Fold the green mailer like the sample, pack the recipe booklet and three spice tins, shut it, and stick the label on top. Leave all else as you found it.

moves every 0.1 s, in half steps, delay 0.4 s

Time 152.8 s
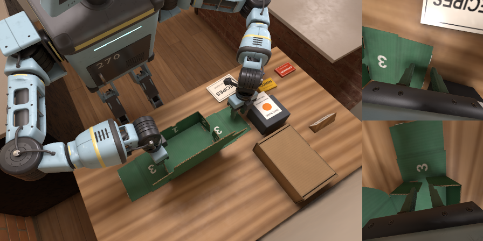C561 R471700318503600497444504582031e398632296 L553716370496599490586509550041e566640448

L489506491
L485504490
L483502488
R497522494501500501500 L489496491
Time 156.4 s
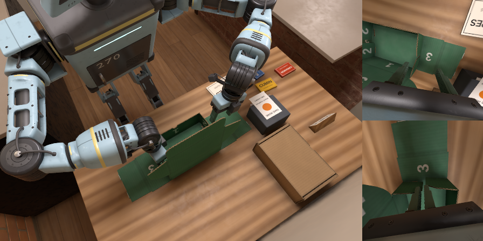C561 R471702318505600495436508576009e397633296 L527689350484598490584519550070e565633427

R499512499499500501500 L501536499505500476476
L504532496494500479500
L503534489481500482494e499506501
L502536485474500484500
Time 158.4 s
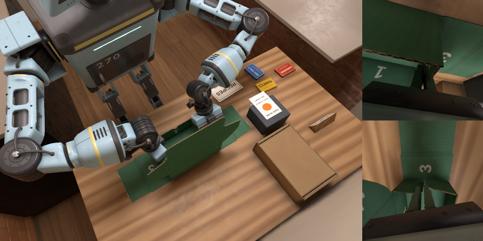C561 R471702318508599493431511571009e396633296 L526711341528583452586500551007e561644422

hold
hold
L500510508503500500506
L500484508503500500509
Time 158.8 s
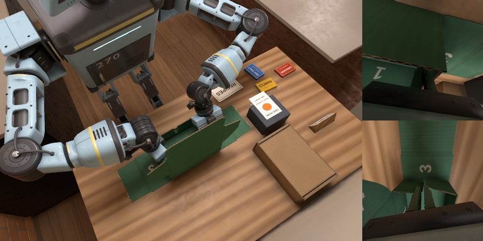C561 R471702318508599492431511571009e396633296 L526712341528583452586500551007e560645422

L498440507e510468505
L497402508e514446506
L501402516504500504500e516442515
L512420524512500510511e516448526
L534454539528500521500e518456546
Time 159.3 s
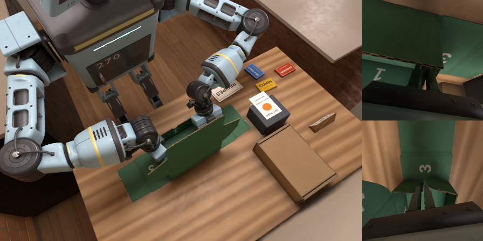C561 R471702318507599493431510571009e396633296 L526709342527584454586500551016e561642422

R499512499501504501508 L552486553540502531510e518470560
R500512497504512504500 L560502559544502538500e512480554
R497514497507520507510 L563506559543502537503e508490544
R497514497507520507500 L563526553533502527500e506502538
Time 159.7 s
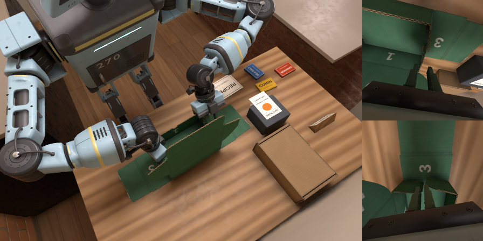C561 R471702318507599493431510571009e396633296 L527690347523588459586501550027e565630428

R497520497505516506508 L563552547522502515500e503514533
R497520494504512504500 L562578540513500505500e502524531
R497522494504508504500 L558590533506500500500e499530525
R496524496 L539588521503500497500e498530513
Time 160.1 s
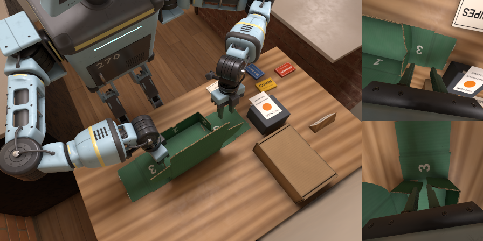C561 R471701318505600495437507578023e397633296 L540690360498599488586508551040e567628439

L515574508e497526497
L503556500
L500538497
L500522497
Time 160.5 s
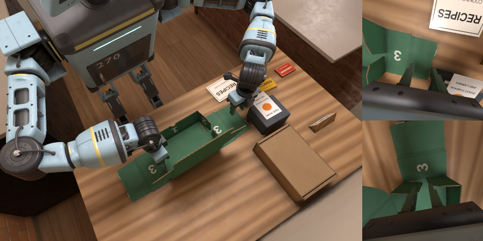C561 R472700318503600497442504581030e398632296 L552706369493600496586508551040e567634444

hold
hold
L496504496498498504500
L490502493497496508500
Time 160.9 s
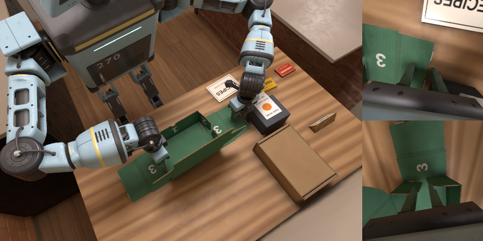C561 R472700319503600497442504581030e398633296 L553717369494600496586507551040e567637443

L486502491
L486502491
L490496493
L496486496
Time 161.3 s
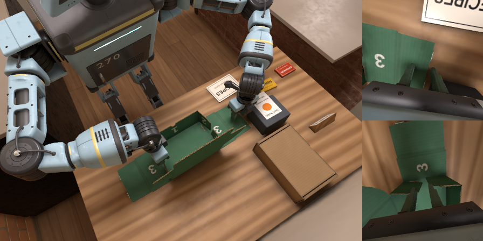C561 R472700319503600497442504581030e398633296 L553717369494600496585508552041e567638443

L492464491
L485446487
L472440479
L463448475
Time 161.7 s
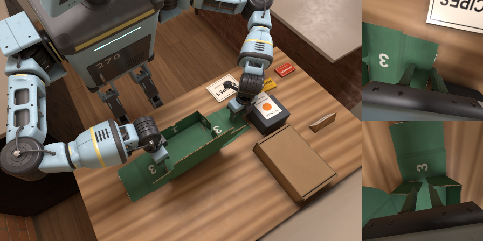C561 R472700319503600497442504581030e398633296 L551716368492600495585509552041e567637443

L465464478
L477480484497502503481
L507494502e502490514
L538504520497500503466e503492533
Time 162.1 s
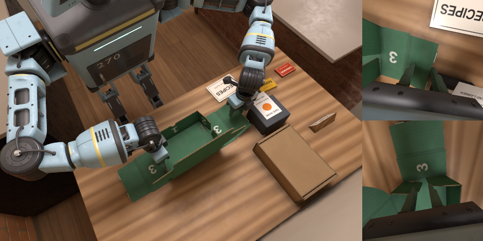C561 R472700319503600497442504581030e398633296 L548705366492600495585509553041e567634442

L556518530496500498500e503498547
L557530532493500493500
R495524494 L547544527491500487500
L535552520491500484500
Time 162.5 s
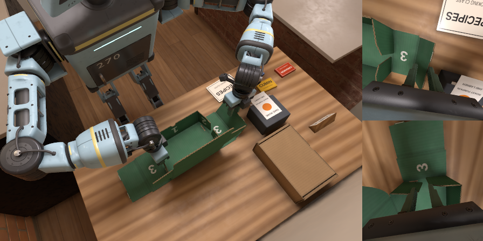C561 R472700319503600497442504581030e398633296 L549701367492600494585510552008e567632444

L518552508492500488500
L506544500495500494500
L500526497
hold
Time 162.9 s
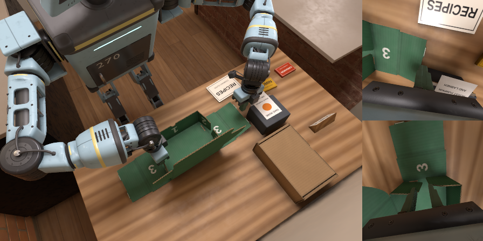C561 R472700318503600497442504581030e398632296 L559710373500599488585506552000e567634453

L500502497
L501502499500500500500
L500502497
L492502491498500507500
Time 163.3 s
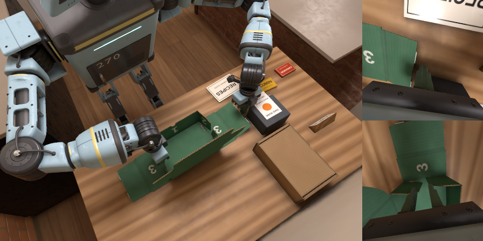C561 R472700318503600497442504581030e398632296 L559716373503599486586505551000e567636453

L482496484498502513500
L477468478499502517500
L474438475502502520500
L467426471505500520500e504474477
L459426465505500517515e504472469
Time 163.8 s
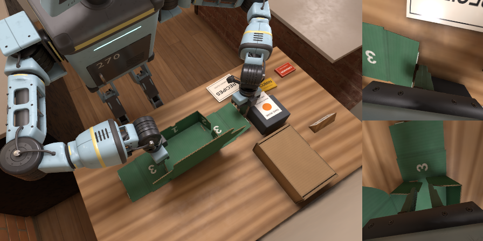C561 R472700318503600497442504581030e398632296 L558715372498599485586509551000e567637452

L453428462504500513500
R496524496500502503494 L449434460504500507532
R496526496500500503500 L443444457501500504500
R497524497500496500493 L434460455501500501526
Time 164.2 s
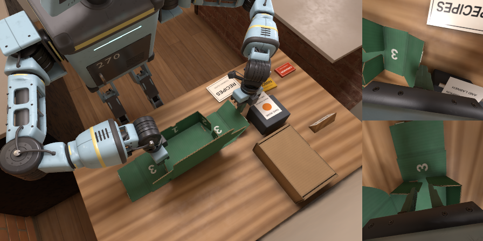C561 R472700318503600497442504582030e398632296 L550701367485598487584520551003e568632448

R496524496499494499500 L429478454
R496520496496492498495 L429496454503500497521e487496430
R497522497494488497500 L434516458503500494500e483500429
R500518497494484497500 L440532463504500493507e480506431
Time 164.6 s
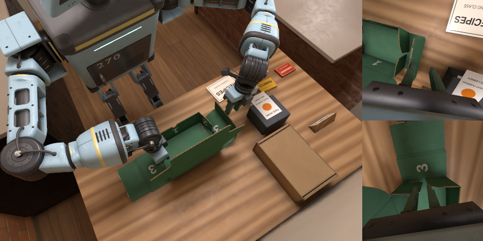C561 R471701318504600497441505580015e398633296 L536688357481598488583522551054e567629439

R499518499 L454544472507500490500
R499516499500496500500 L470550479509500483490
L488544490508500479500
L501536499505500476483
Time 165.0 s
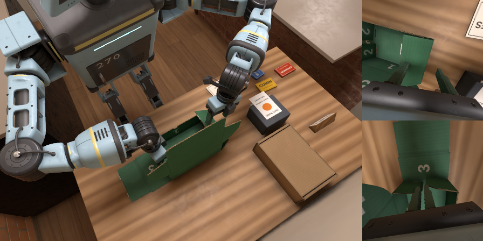C561 R471702318507600493435509575009e396633296 L523690349485598490584518551076e564629424

L506534497495500477500
L502536490484500482493
L502542485474500484500
L505548482469500482493
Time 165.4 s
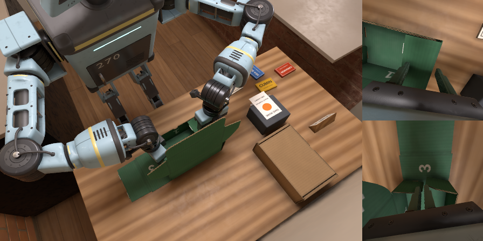C561 R471702318507599493433510574009e396633296 L520699347499600496585503552053e560631413

L511534482468500481500e501520507
L513524485468500481488e501514507
L517516486469500482500e504520516
L515514489471500483490e504524519
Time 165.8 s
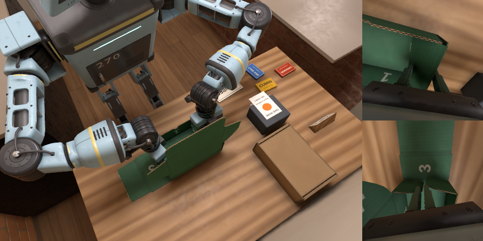C561 R471702318507599493433510574009e396633296 L520707344513597479585500552040e559635414

L517514495481500488487
L514516500492500494485
L514514500497498497500
L510514499
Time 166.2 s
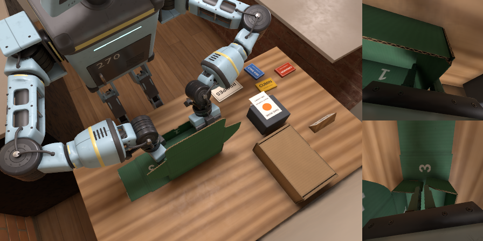C561 R471702318508599493433510574010e396633296 L523709342526587457585501552023e560638417

L510516499
L509518497
L509522497501498499497
L507528499
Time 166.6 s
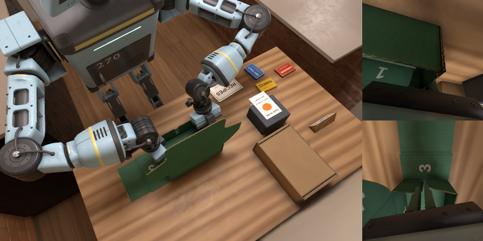C561 R471702318508599493433510574010e396633296 L524710342527584453586501551011e561639420

L507536499
L507540499
L506538500
hold
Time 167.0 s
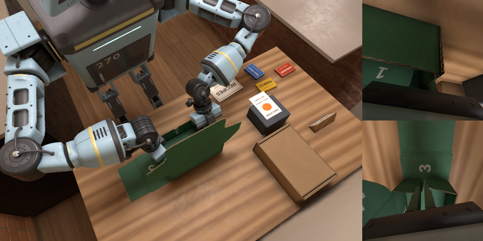C561 R471702318508599493433511574010e396633296 L525710342528583452586501551010e561640420

hold
hold
hold
hold
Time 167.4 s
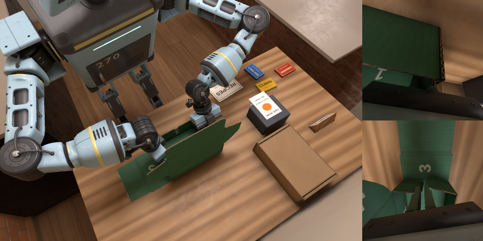C561 R471702318508599493433511574010e396633296 L525711342528583452586500551009e561641420

L507534499
hold
hold
hold
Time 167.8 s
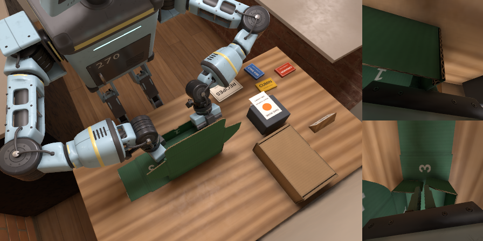C561 R471702318508599493433511574010e396633296 L525711342528583452586500551009e561641420

hold
hold
R499512499 L507534499501498499505
R499494499 L507534499501498499504
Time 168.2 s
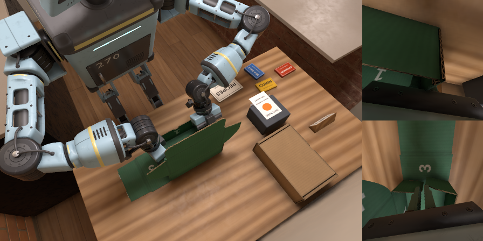C561 R471702318508599493433511574010e396633296 L525711342528584453586500551009e561641420

R499474499501502501503
R496464496501514501500
R490470490503526500506
R484484485506542500500 L509528497497498497500
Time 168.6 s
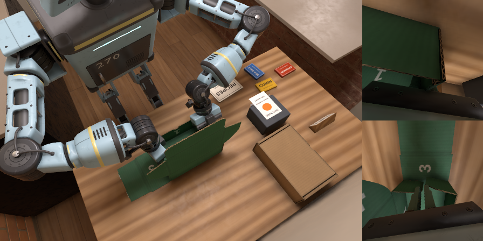C561 R471701318507600493434510574011e396633296 L525712343527584454586500551013e561641420

R478496482507556499504e475496496
R475502482507562499500
R472504482507564499504 L510526496
R472504482508566500500 L510520496
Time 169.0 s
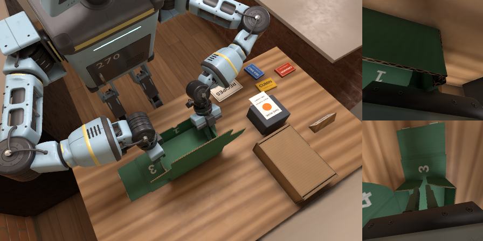C561 R468695317506600494449508585016e393631295 L524712343527585454586501551013e561641420

R472502479508568500504 L510514496
R474500481506566500500e469500499
R472502482506566500505e467498500
R472502482508566500500e465500500
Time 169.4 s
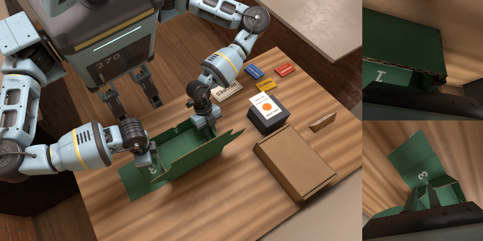C561 R462695313505600497495503600024e386632295 L524712343526585454586501551013e561641420

R474502481508566500504
R475504482507566499500
R472504482507564499500
R467514479507554499500
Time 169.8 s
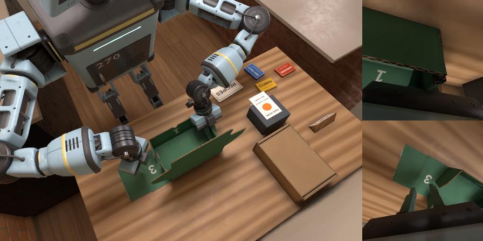C561 R456695310504600500544498590033e379632295 L525712342527585454586501551013e561641420

R460530472506540497500
R449554466504522496500
R443572463503508497503e443516515
R461576476503502497500
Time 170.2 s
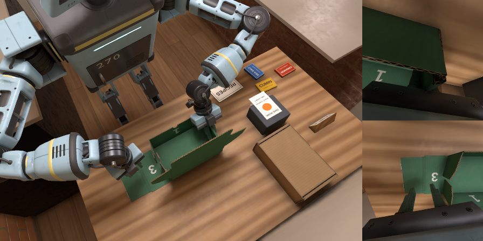C561 R449696306506600503579493560037e370633295 L525712342527585454586501551013e561641420

R486570488501500499500
R500556497
R503540500
R501522499
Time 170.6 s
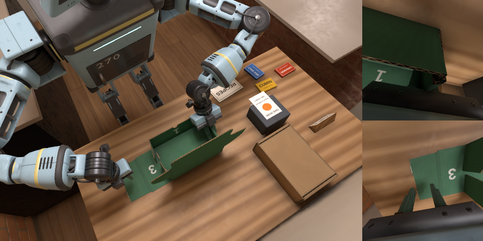C561 R438711299509599506585489551040e359637298 L525712342527585454586501551013e561641420

hold
hold
R508508506500504500500
R515506510500506500500
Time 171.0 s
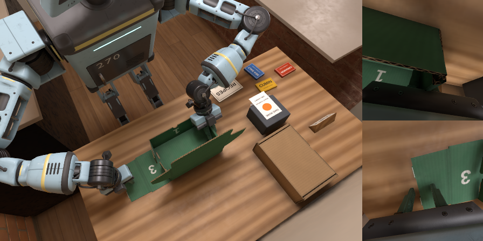C561 R439717299509599505585489552040e360641299 L525712342527584454586501551013e561641420

R518504513
R518502513503502497500
R512496507
R506486503
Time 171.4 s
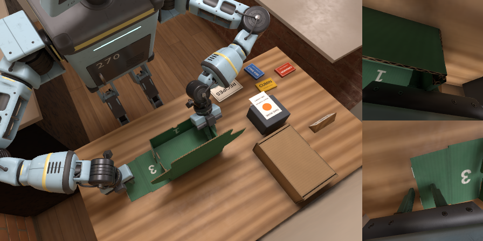C561 R440717300508600504586491549041e361641298 L525712342527585454586501551013e561641420

R511464506
R518446511
R532440517e519474491
R540446523
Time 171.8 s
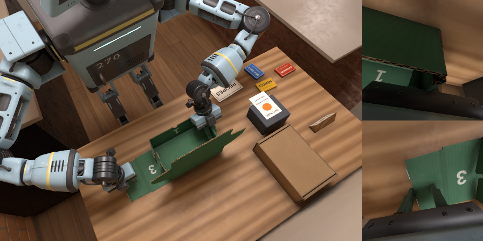C561 R441716301509600504587490549041e362641298 L525712342527585454586501551013e561641420

R538462520
R526482514503498497480
R493496496
R464506479503500497468
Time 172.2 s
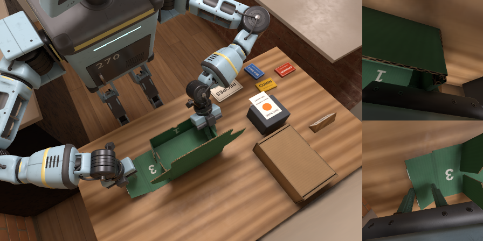C561 R445704303509600504587490548042e365637297 L525712342527585454586501551013e561641420

R446520468501500499500
R445530467
R451544471
R463554477
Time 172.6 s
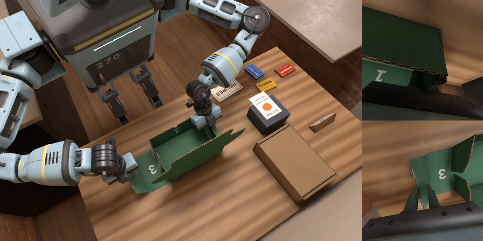C561 R442703301509599505587489549000e363636297 L525712342527585454586501551013e561641420

R482554487e491512505
R500546497e508512500
R517528506501500499500e514510498
R526506514503500494500
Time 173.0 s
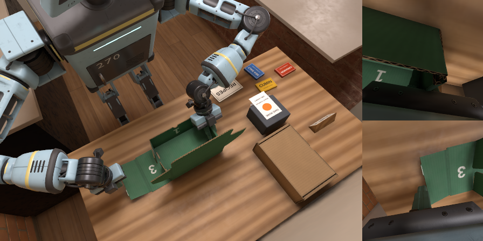C561 R433711296510599505587489549000e353638300 L525712342527585454586501551013e561641420

R529468514504500493500
R531434515506500492500
R539420518505500490500
R546424523504500493515 L506516497
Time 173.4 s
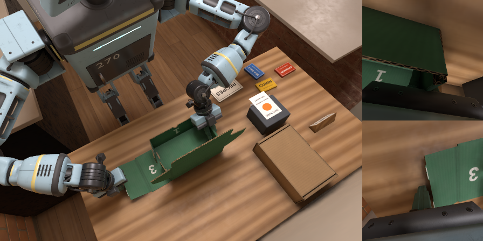C561 R435717297512599506586487549000e355640300 L525712342527585454586501551013e561641420

R553430527503500494500e532476487
R557434529503500494533
R563446532
R568460535501500499526
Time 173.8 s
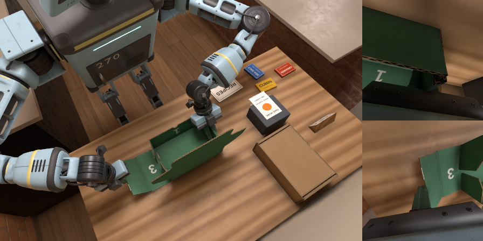C561 R443701302517598510585480548002e357636299 L525712342527585454586501552013e561641420

R571480538500500503500
R575496539498500504521e585496492
R571516538497500506500
R563532532496500507507
